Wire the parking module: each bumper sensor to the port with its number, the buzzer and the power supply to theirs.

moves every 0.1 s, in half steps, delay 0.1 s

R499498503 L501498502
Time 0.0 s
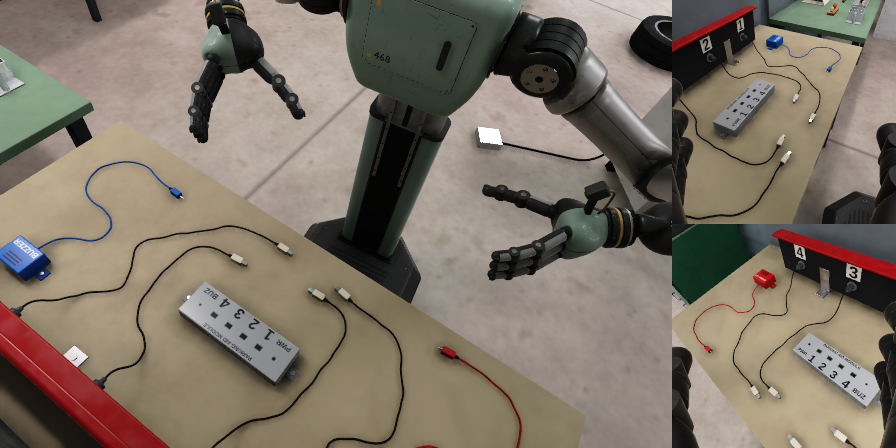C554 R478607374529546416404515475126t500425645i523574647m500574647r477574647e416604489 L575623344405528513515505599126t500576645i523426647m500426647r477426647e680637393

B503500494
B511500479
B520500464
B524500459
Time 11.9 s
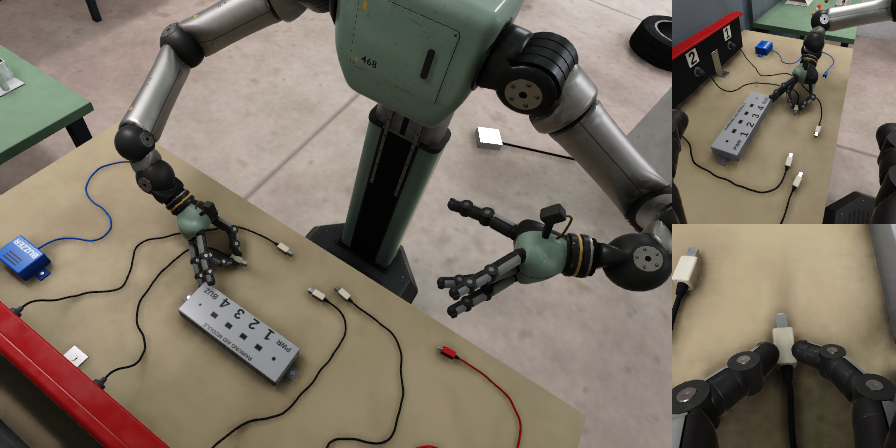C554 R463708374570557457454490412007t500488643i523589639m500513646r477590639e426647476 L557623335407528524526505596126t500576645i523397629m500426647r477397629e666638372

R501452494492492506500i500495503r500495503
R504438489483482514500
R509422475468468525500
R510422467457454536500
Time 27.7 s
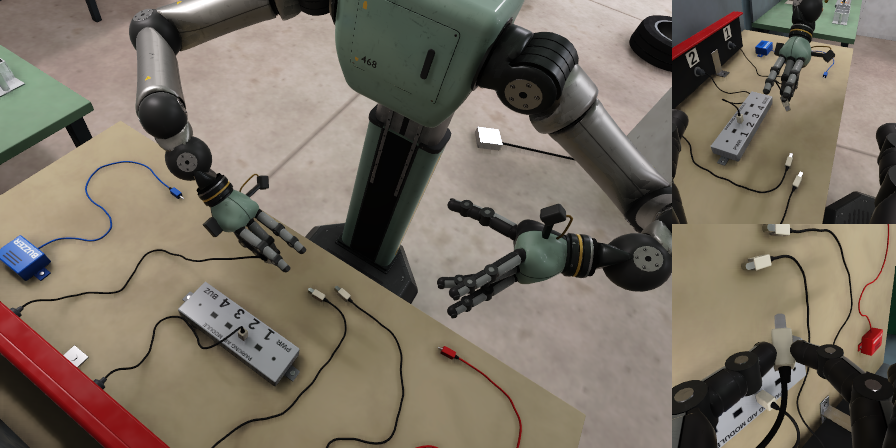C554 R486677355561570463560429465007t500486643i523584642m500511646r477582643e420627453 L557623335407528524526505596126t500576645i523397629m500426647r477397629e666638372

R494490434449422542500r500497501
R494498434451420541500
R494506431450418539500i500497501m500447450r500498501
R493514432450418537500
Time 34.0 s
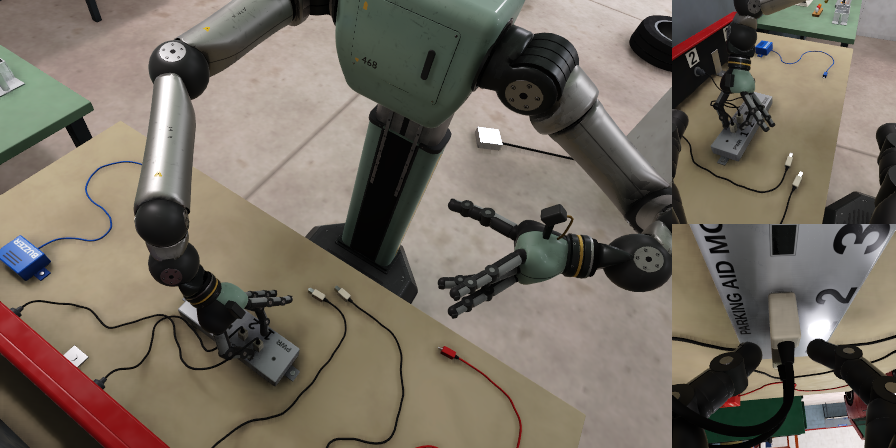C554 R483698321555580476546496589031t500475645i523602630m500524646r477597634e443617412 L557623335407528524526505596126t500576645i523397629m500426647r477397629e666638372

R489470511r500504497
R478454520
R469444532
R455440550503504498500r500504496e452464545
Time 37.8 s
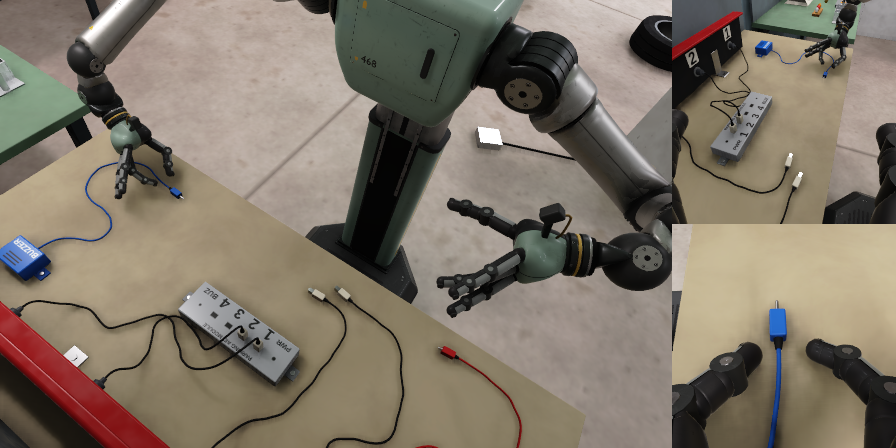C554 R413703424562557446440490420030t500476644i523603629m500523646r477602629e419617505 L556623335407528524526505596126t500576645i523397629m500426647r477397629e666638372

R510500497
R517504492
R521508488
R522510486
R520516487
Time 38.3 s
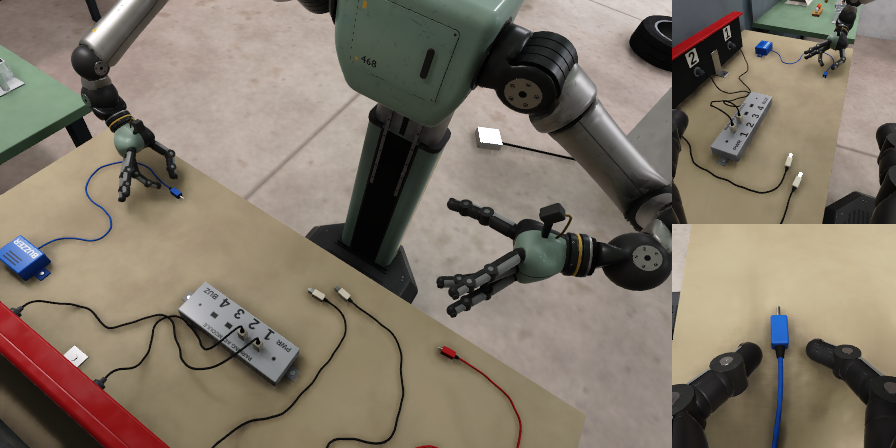C554 R416704422562557446440490420030t500476644i523603629m500523646r477602629e419618506 L556623335407528524526505596126t500576645i523397629m500426647r477397629e666638372

R517520489
R512516493
R508512497
hold
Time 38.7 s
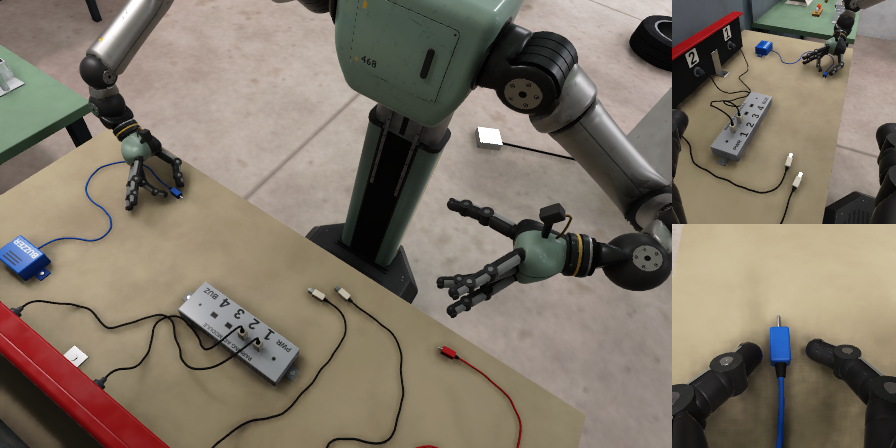C554 R419708419562557446440490420030t500476644i523603629m500523646r477602629e419620505 L556623335407528524526505596126t500576645i523397629m500426647r477397629e666638372

R504502502
Rt500500501
hold
Rt500500501
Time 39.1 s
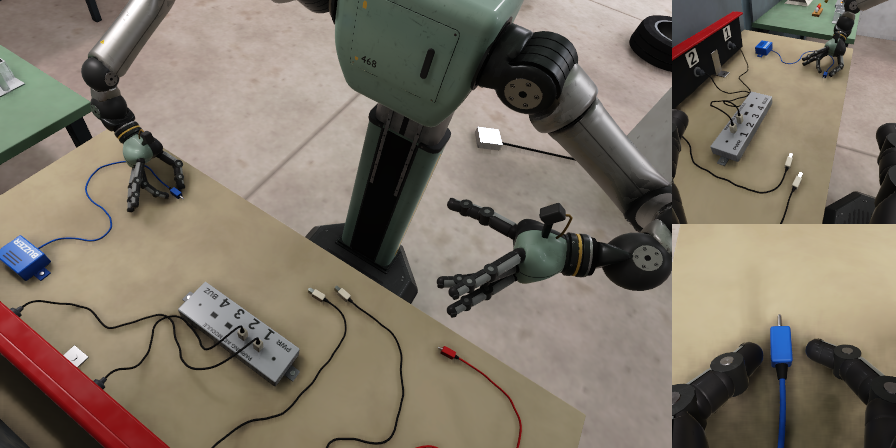C554 R420709419562557446440490420029t500476645i523603629m500523646r477602629e419620505 L556623335407528524526505596126t500576645i523397629m500426647r477397629e666638372

Rt500504500m500496500
Rt500505500
Rt500505500m500496501
Rt500505500m500496500
Rt500505500m500495500
Rt500505500m500495500
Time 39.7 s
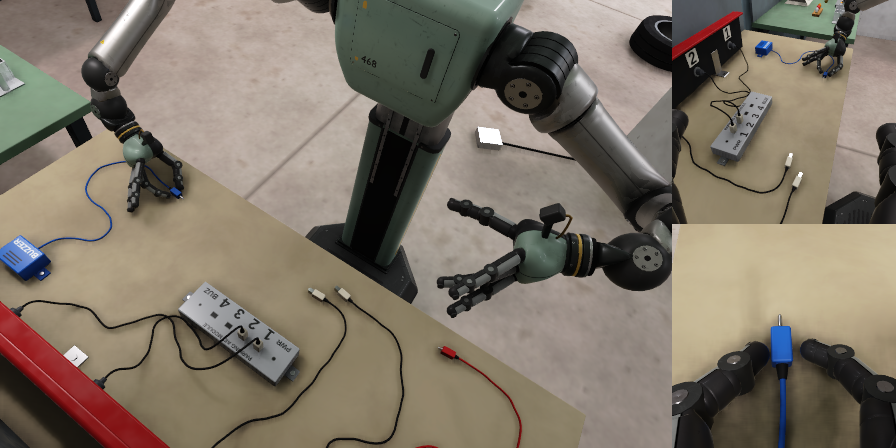C554 R420709419562557446440490420020t500481645i523603629m500518647r477602629e419621504 L556623335407528524526505596126t500576645i523397629m500426647r477397629e666638372

Rt500505500m500495500
Rt500505500m500495500
Rt500508497i500499501m500487495r500499501
Rt500523487i500495505m500465478r500495504
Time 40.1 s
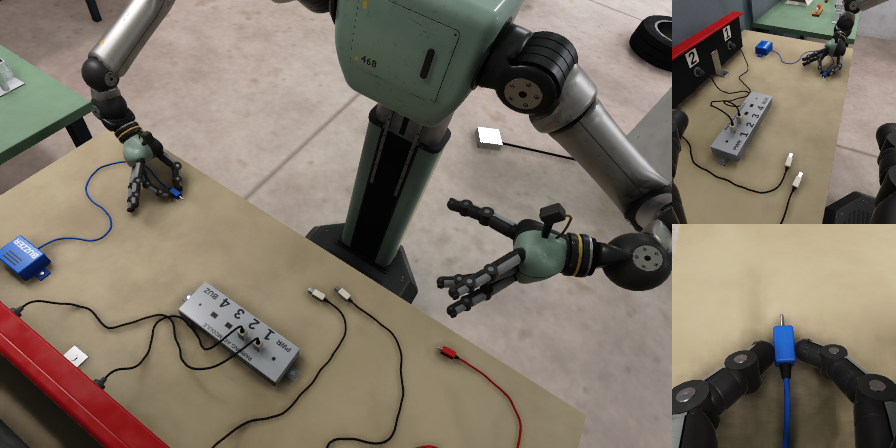C554 R420709419562557446440490420012t500485645i523603629m500515647r477602629e419620505 L556623335407528524526505596126t500576645i523397629m500426647r477397629e666638372

Rt500530481i500494505m500457468r500494505
Rt500524486i500494505m500464477r500494505
Rt500517491i500494505m500471484r500494505
Ri500494505r500493505
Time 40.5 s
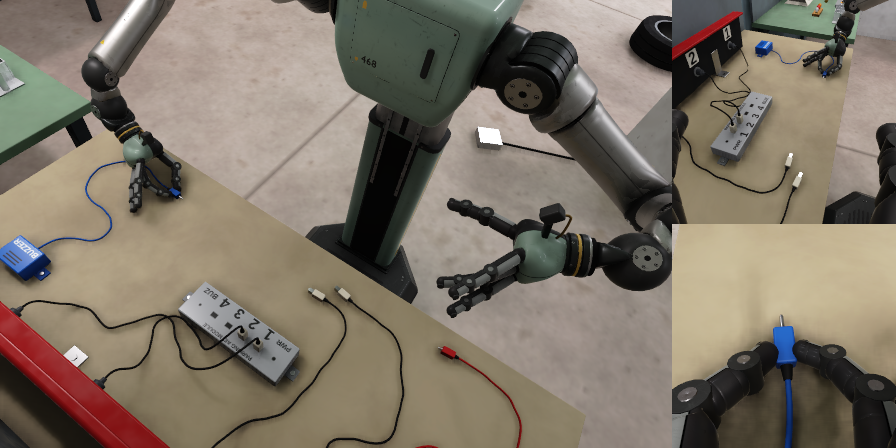C554 R420709419562557446440490420008t500488644i523597634m500513646r477597634e419621505 L556623335407528524526505596126t500576645i523397629m500426647r477397629e666638372

Ri500493505r500493505
Rt500518491r500493504
R501496502r500493504
R502482499t500522488i500497502m500466479r500493504
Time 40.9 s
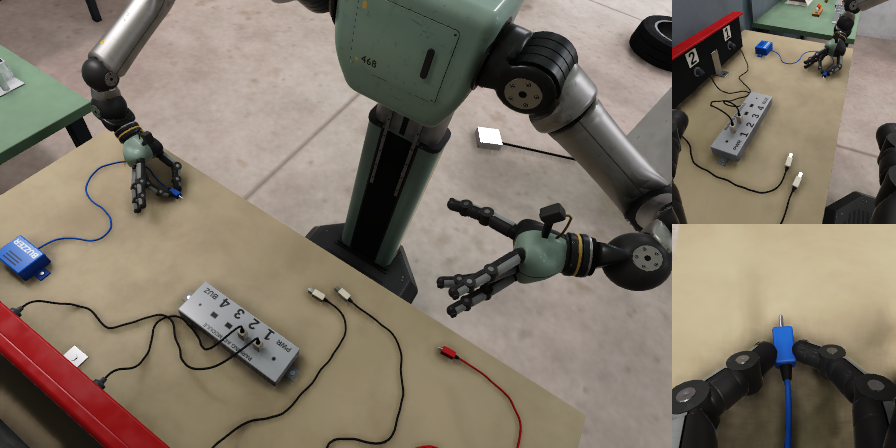C554 R420709419562557446440490420009t500487644i523590639m500513646r477590639e419620505 L556623335407528524526505596126t500576645i523397629m500426647r477397629e666638372

R505464496498498501500t500526485i500496502m500461473r500493504
R507446487492488509500m500461474r500493503
R512432476482476519500t500520490i500496502m500468481r500494503
R518424458469460535500t500517491i500496502m500471484r500495502
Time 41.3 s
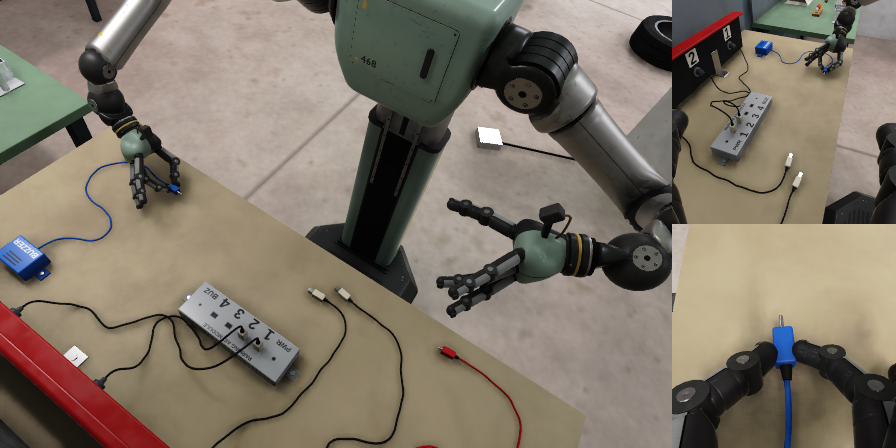C554 R420702418562557447444486419008t500487644i523585642m500513646r477581644e419617506 L556623336407528524526505596126t500576645i523397629m500426647r477397629e666638372

R523426444459448545500i500496502
R530432431453438550500r500499500e485490461
R532442424451432551500t500522488i500497501m500466479
R532450421448430551500t500526486m500461474
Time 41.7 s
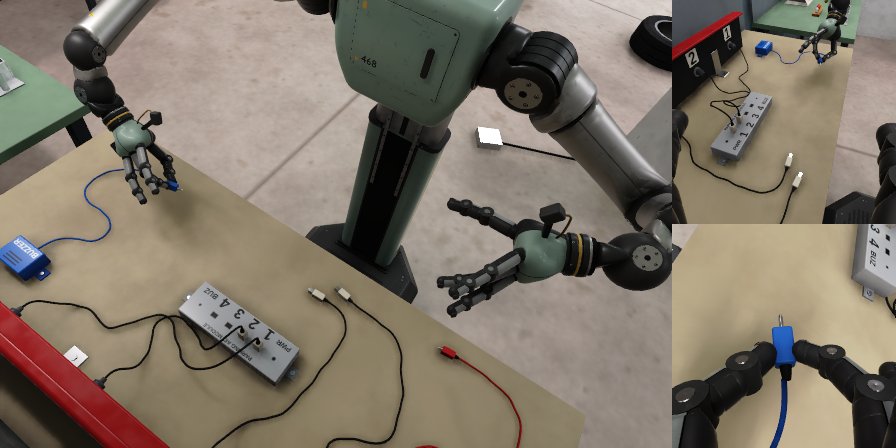C554 R425687406562562452485450415009t500486644i523581644m500513646r477576645e417614502 L556623335407528524526505596126t500576645i523397629m500426647r477397629e666638372

R533458419447426549500t500530482i500498501m500457468r500501500
R534464417449424548500t500533479i500498501m500453462
R536470416447424546500t500536476m500450456
R538478415446424545500t500537474m500448453
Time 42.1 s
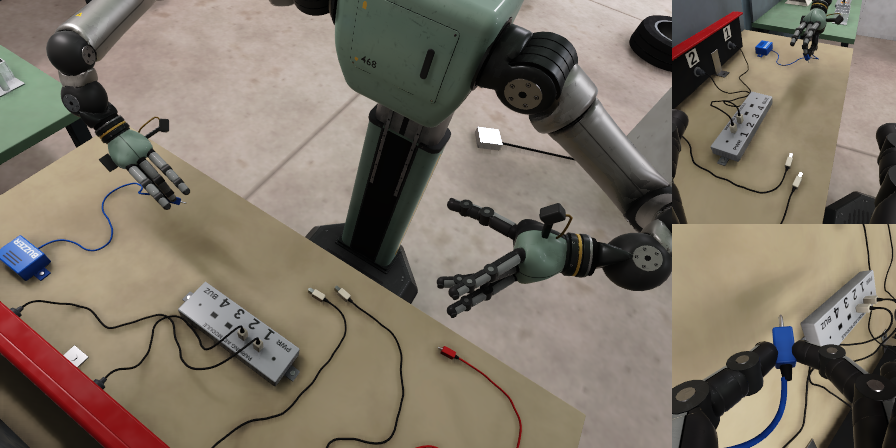C554 R432678389561568461547428449008t500487644i523579645m500513646r477578645e414614486 L556623335407528524526505596126t500576645i523397629m500426647r477397629e666638372

R535484415448422543500
R536490413449420542500t500536474m500448452e506476394
R538496412449418542500
R538504412450418539500
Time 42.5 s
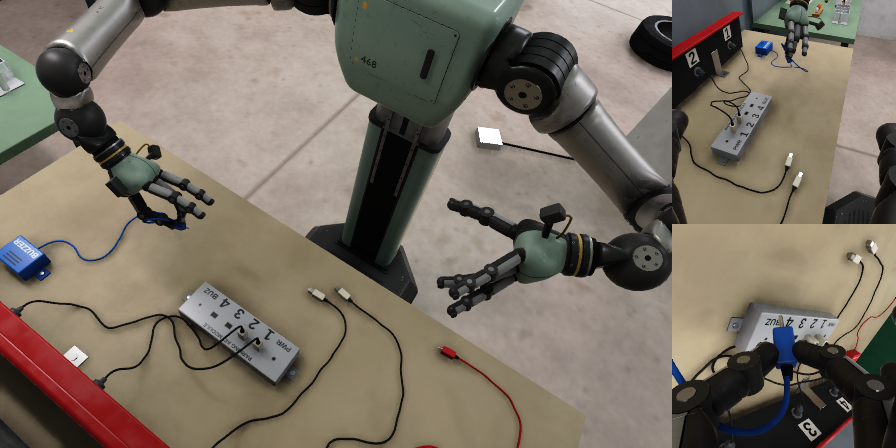C554 R439675370559574468580442515007t500488643i523578645m500513646r477578645e414612465 L556623335407528524526505596126t500576645i523397629m500426647r477397629e666638372

R536514416451420535500
R532528421455422533500
R529538429461430528500
R522548447474456518500
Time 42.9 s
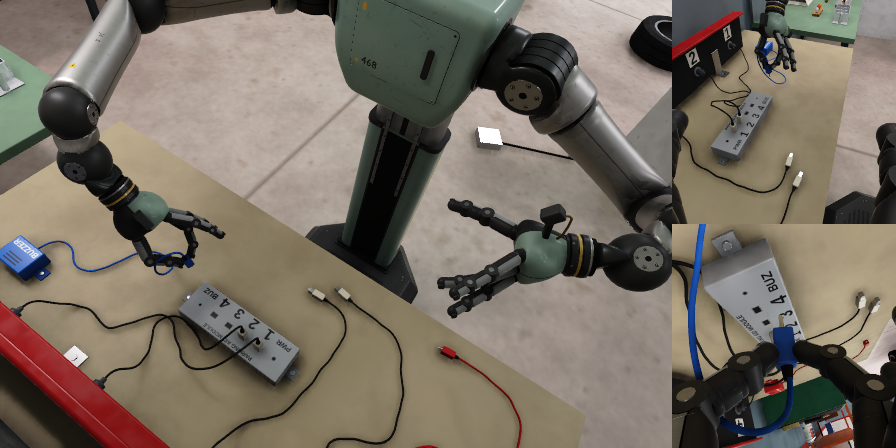C554 R447678351556579475563480575007t500488643i523578645m500513646r477578645e420607442 L557623335407528524526505596126t500576645i523397629m500426647r477397629e666638372

R517554464486480508500
R509552483495494504500
R503538495t500535476m500449456r500499500
R501520502t500531481i500497501m500454465r500496501
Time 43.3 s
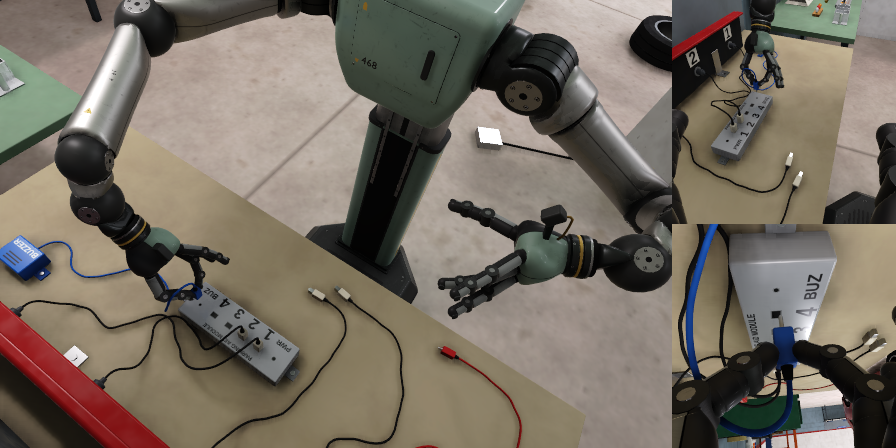C554 R450690342554581478546494589007t500488643i523578645m500513646r477578645e426610430 L557623335407528524526505596126t500576645i523397629m500426647r477397629e666638372

Rt500526485i500494502m500460472r500494502
Rt500521490m500466480r500494502
Rt500517492i500498501m500471484r500499501
Ri500502499r500502499
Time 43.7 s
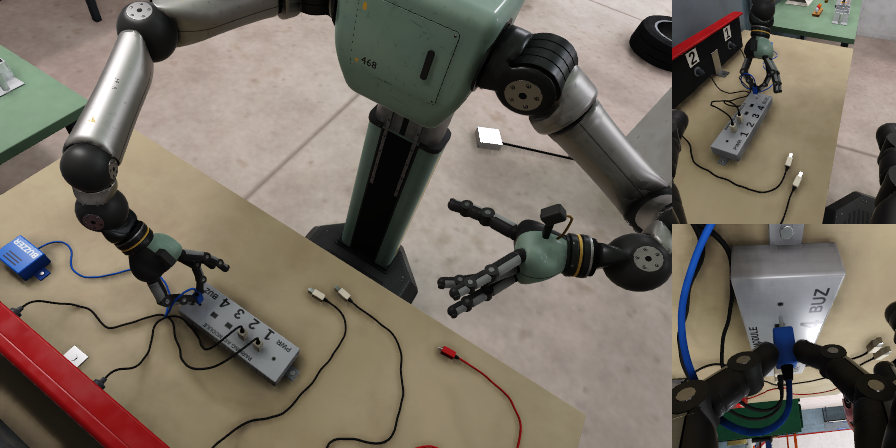C554 R451692341554581477546495589008t500488643i523573647m500513646r477572647e427611430 L557623335407528524526505596126t500576645i523397629m500426647r477397629e666638372

Rt500518491i500503499r500504499
R498500504
R498500507i500503499r500503499
hold
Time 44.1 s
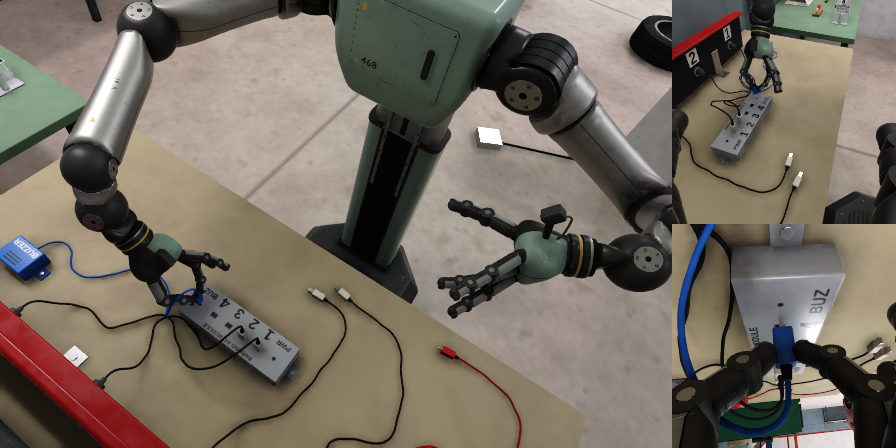C554 R450692342553581477546495589009t500487644i523575646m500513646r477576646e427611430 L557623335407528524526505596126t500576645i523397629m500426647r477397629e666638372

hold
hold
R500504503
R500510503498500501500
R500514503
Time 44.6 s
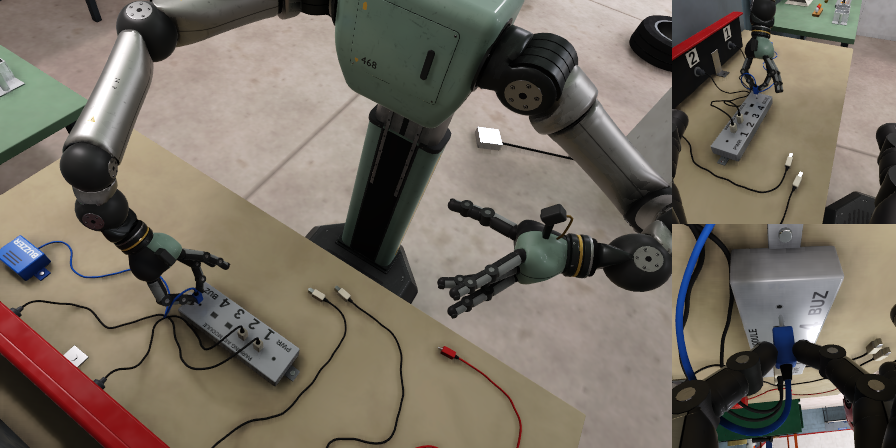C554 R450693342553581477546495589009t500487644i523577646m500513646r477577646e427611430 L557623335407528524526505596126t500576645i523397629m500426647r477397629e666638372

R500514503
R500514503
R500512503
R501510504t500523488m500465479r500501500
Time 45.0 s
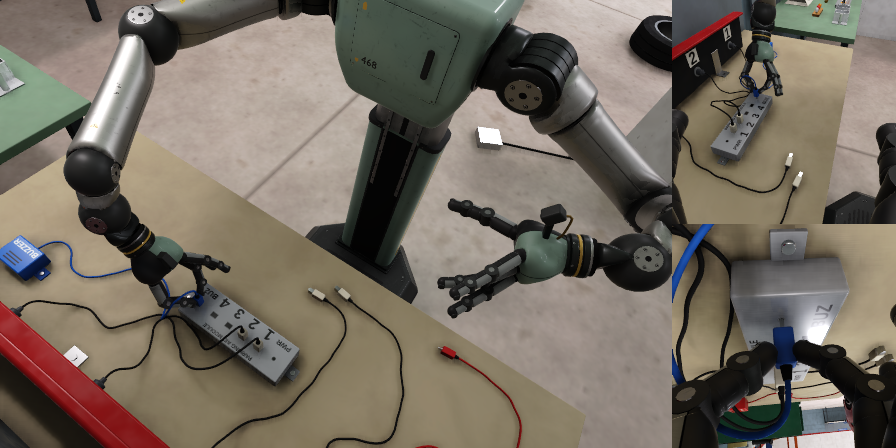C554 R450696342553581477546495589009t500487644i523577646m500513646r477577646e427613430 L557623335407528524526505596126t500576645i523397629m500426647r477397629e666638372

Rt500526485m500460473
Rt500530482m500456468
Rt500533479m500452462
Rt500537473m500448452
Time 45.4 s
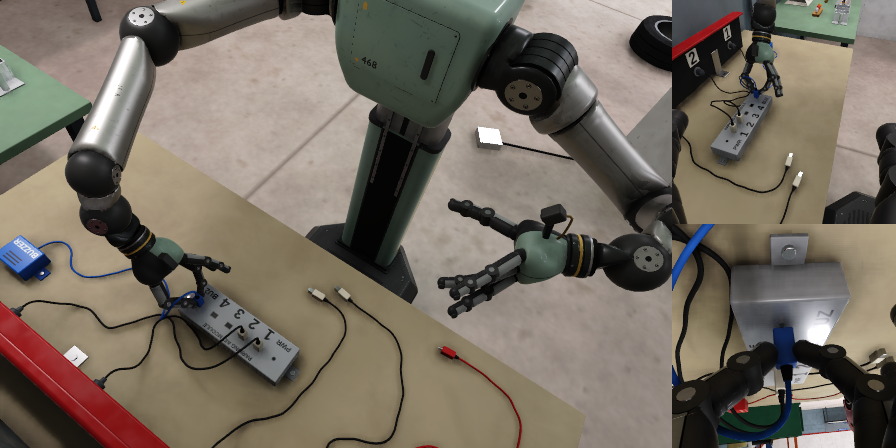C554 R450697342553581476546495589008t500487644i523577646m500513646r477578645e427613430 L557623335407528524526505596126t500576645i523397629m500426647r477397629e666638372

R501506502
R501510502
R502516503t500536474
R502520503
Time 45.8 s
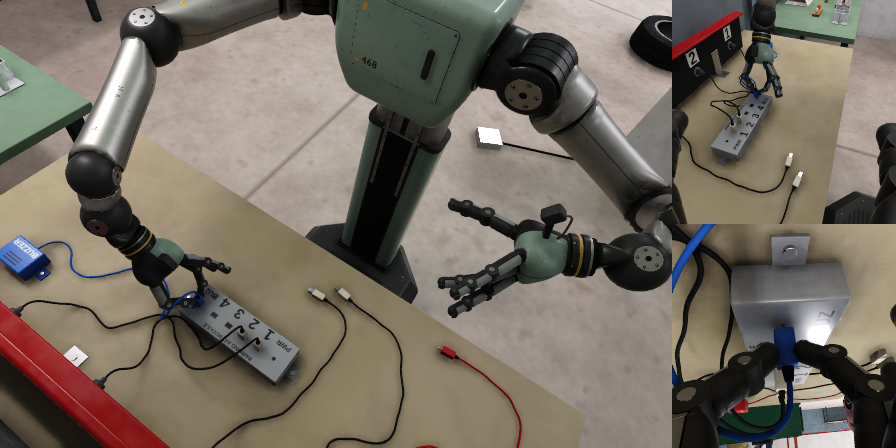C554 R450697342553581476546495589007t500489643i523577646m500513646r477578645e427614429 L557623335407528524526505596126t500576645i523397629m500426647r477397629e666638372

R502522503
R502522503
R502520503
R502522503
